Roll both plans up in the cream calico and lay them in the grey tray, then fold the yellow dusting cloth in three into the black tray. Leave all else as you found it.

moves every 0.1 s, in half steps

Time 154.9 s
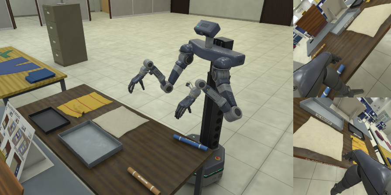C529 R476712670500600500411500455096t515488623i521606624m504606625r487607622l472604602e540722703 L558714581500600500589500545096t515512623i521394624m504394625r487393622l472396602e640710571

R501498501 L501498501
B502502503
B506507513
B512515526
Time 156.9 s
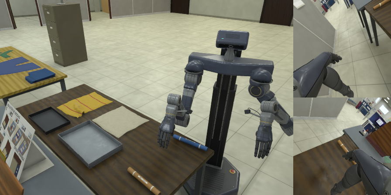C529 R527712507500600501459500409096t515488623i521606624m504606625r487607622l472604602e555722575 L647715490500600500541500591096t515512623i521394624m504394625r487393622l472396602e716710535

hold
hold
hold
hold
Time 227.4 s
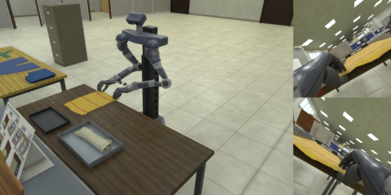C529 R385747738452564440456423454016t515531624i521561625m504561625r488558622l473560609e471725839 L423747702442564450545577546011t515470624i521445625m504442625r488442622l473435610e540722723

Rt500504500i500495500m500496500r500494500l500495500 Lt500496500i500504500m500505500r500505500l500506500
Rt500504500i500495500m500496500r500494500l500495500 Lt500496500i500505500m500505500r500505500l500506500
Rt500504500i500495500m500495500r500494500l500495500 Lt500496500i500505499m500505500r500505500l500506500
Rt500504500i500495500m500495500r500495500l500495500 Lt500495500m500505500r500505500l500506500
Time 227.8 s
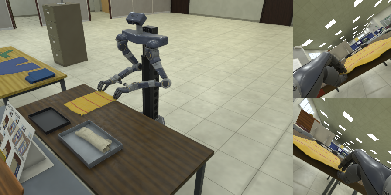C529 R385747738452564440456423454005t515535624i521555625m504556625r488551622l473554609e471725839 L423746702442564450545577546002t515466624i521450626m504448625r488448622l473443610e540722723

Rt500505500i500495500m500495500l500495500 Lt500494500m500505500r500505500l500506500
Rt500505500i500495499m500495500 Lt500493500l500506499
Rt500506500i500494499m500495500 Lt500495499i499501499m501502499
Rt500508499i500494498m500494499 Lt502481493i498511496m501507496
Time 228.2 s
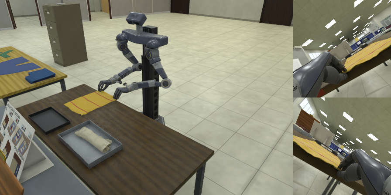C529 R385746738452564440456423454000t515537625i521553626m504552627r488548622l473549609e471725839 L423746702442564450545577546000t515464626i521449626m504450627r488453622l473450609e540722723

Rt501513496i499493498m500495498 Lt504465483i497520491m502512494l500501500
Rt503531487i498483493m501490495 Lt507455472i497528485m502515491
R496486499t506544474i497474487m502486491 L497486497
R491464495501500499500t507547471i496472485m502484491 L491464492501500499500m499514492
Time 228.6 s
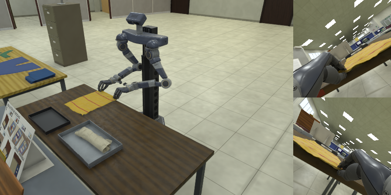C529 R385745738452564440456423453000t516539625i523552626m503551626r488547622l473549609e471725839 L422745702442564450545577546000t515460624i522450626m504452626r488453622l473451609e540722723

R487440488t506547471 L487442488503500497500
R485424484501500499500t508542473 L484426485t507458474
R479416481503500497500e458522483 L481416482501500499500
R476412478e448526474 L478412477
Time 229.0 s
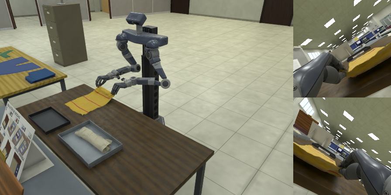C529 R381731734453566441454425452000t514546623i522552626m504550626r488547622l473549609e463729838 L419731698443566451546575548000t515459624i522450626m503453625r488453622l473451609e538724724

R473410473 L475410474
R470408470499500501500t507539474 L472408471499500501500
R468408470 L470408467
R466410472497500503500t507537475i495471485e322512480 L470408464496498502500
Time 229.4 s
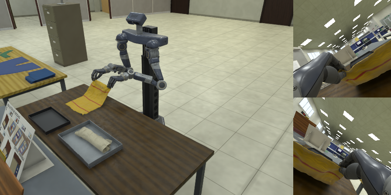C529 R375711728453566441455425452000t515549622i523553627m504551627r488547622l473549609e440736831 L413711691443566452546575548000t515459624i522450626m503453625r488453622l473451609e527727722

R466408469e320490468 L469406463494498503500e437470426
R467404465496500502500e335470449 L469404463e440452412
R466402463496500502500e356454441 L467402462497500503500e441440413
R466402463497500503500e377442439 L467402462496500504500e443434423
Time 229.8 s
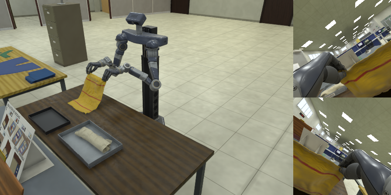C529 R367691720452564440455424454000t515549622i523553627m504551627r488547622l473549609e404730822 L405691683442565450545576546000t515459624i522450626m503453625r488453622l473451609e513717705

R466400466496500504500e397434438 L469402463e448430433
R466402466 L469402466497500503500e449430443
R466404466496500504500 L469404466496500504500e454430452
R467406465496500504500 L469408463495498506500e460432461
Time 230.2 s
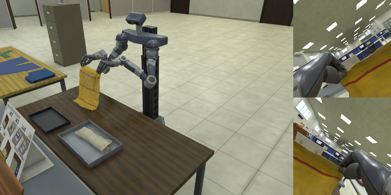C529 R359670712451562439457421455000t515549622i523553627m504551627r488547622l473549609e384715809 L397670675441562449544578545000t515459624i522450626m503453625r488453622l473451609e502702692

R469410463495498506500 L471410460495498506500e463436469
R470410462493498507500 L473412461495498506500e466440475
R472414463492500506500 L474414463493500507500e468446482
R474418463492500506500 L476418464492500509500e473448486
